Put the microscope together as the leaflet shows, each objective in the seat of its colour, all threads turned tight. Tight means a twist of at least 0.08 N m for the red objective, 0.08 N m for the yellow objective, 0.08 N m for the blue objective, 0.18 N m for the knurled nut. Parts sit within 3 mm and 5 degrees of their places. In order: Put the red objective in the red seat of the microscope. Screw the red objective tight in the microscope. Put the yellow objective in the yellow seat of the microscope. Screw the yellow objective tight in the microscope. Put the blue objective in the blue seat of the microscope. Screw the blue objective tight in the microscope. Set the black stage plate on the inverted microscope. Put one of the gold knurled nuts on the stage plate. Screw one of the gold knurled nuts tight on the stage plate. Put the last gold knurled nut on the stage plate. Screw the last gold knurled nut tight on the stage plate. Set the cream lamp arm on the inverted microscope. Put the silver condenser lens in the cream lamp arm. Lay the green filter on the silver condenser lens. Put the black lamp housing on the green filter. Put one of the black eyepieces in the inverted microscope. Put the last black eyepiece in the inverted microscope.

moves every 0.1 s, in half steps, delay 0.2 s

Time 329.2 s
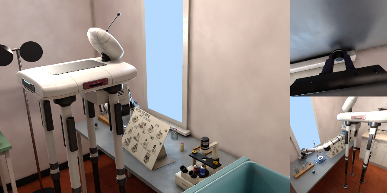C520 R482750840546582535439500580029e422688737

R500498500500500500493
R500492500
R500480500500500500504
R500456500500504503500
R500430500503508506500
R500400500507516510500
R499382499509522514500
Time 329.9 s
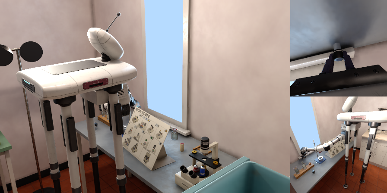C520 R482742840545582534442498581029e420683737

R499370499510528515500
R501368496509532517500
R505370486510532518500
R512374473510532518500
R521390453512532517500
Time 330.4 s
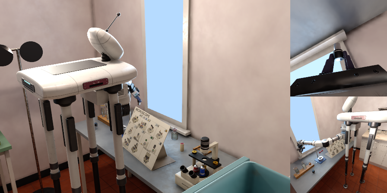C520 R482708838541586531466483592029e418666739

R530408432510534515500
R540436407509534517500
R547460392509534517500
R551484382509534517500e463480475
R553498376507534515500e466490478
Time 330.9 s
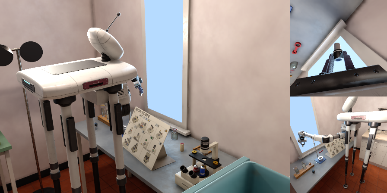C520 R491690818536589528497471596029e411652735

R555506375507536515500e477486483
R555506375507536515500e483482486
R553512373506536514500
R555508375506534514500
R555508375506534514500
